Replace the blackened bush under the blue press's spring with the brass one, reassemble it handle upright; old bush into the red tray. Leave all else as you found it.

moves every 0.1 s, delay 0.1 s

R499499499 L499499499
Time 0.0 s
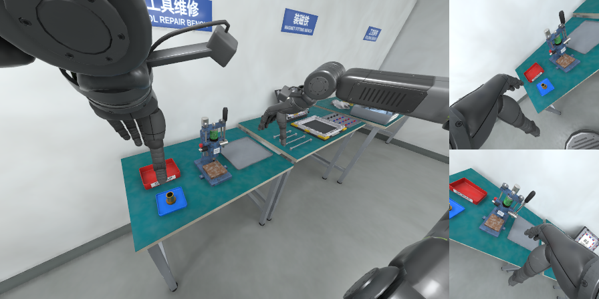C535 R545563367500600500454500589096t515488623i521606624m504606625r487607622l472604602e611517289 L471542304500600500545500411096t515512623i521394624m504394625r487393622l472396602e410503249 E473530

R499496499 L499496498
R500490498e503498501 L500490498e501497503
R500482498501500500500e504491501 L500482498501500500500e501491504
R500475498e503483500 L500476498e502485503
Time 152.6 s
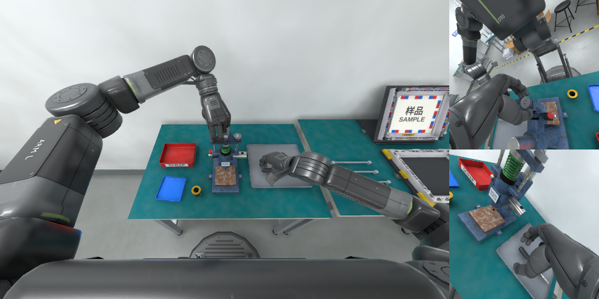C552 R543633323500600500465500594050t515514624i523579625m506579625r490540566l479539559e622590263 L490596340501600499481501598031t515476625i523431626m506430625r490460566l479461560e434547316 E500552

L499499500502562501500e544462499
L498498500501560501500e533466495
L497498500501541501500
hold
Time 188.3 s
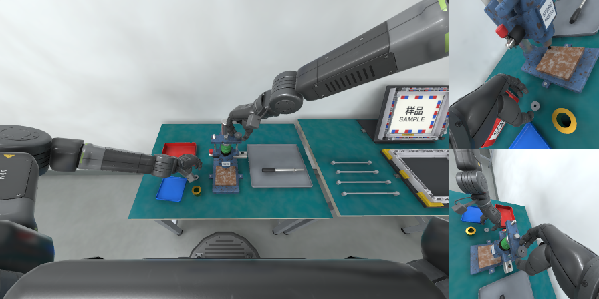C552 R512596340500600500426500567030t515525624i524570625m507570625r490540566l479539559e580496292 L464657338500600500451500413041t515481625i524425625m506425625r490460566l479461559e391563296 E500552

R500500498500521500500e513513506
R501499499500533500500e518523512
R501498500500541500500
R500498500500548500500
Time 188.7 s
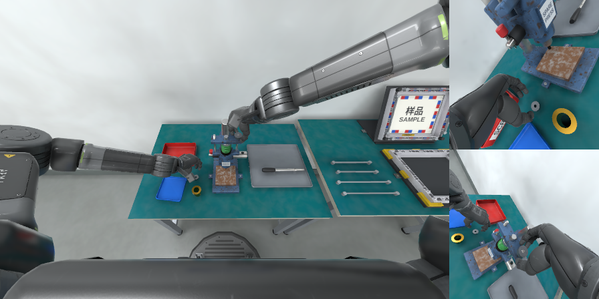C552 R512596340500600500459500591030t515525624i524570625m507570625r490540566l479539559e583502296 L464657337500600500451500413041t515481625i524425625m506425625r490460566l479461559e391563296 E500552

R499498499500556500500
R499499499501562500500e460513522
R499499500500563499500e470536531
R501500499499563499500e469540530
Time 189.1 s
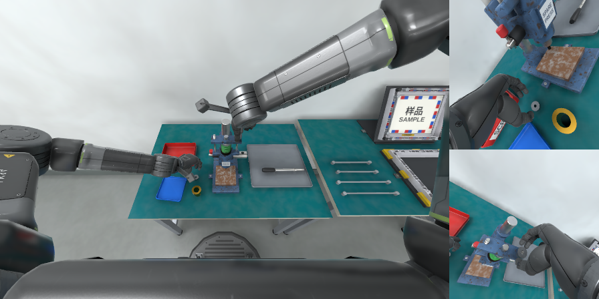C552 R512595341499600501540499591030t515525624i524570625m507570625r490540566l479539559e570508305 L464657338500600500451500413041t515481625i524425625m506425625r490460566l479461559e391563296 E500552

R502501498499563499500
R501500498499563499500e460516511
R500500497499562500500e463511506
R500499498500544500500
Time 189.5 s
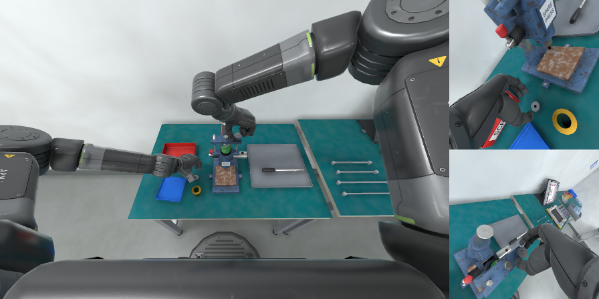C552 R512595340500600500597500526030t515525624i524570625m507570625r490540566l479539559e555516310 L464657337500600500451500413041t515481625i524425625m506425625r490460566l479461559e391563295 E500552

R501499499500520500500
R502500499500505500500
hold
hold
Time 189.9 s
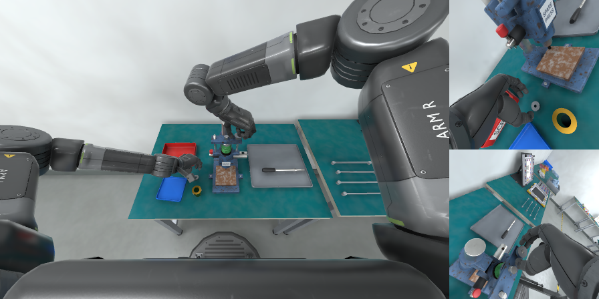C552 R512596340500600500600500507030t515525624i524570625m507570625r490540566l479539559e552518311 L464657337500600500451500413041t515481625i524425625m506425625r490460566l479461559e391563296 E500552

R501499499500499500500i500499500m500499500
R501499500500498500500t500504501i500495500m500495500
Ri500495500
R501499499500499500500t500504500i500494500m500495500
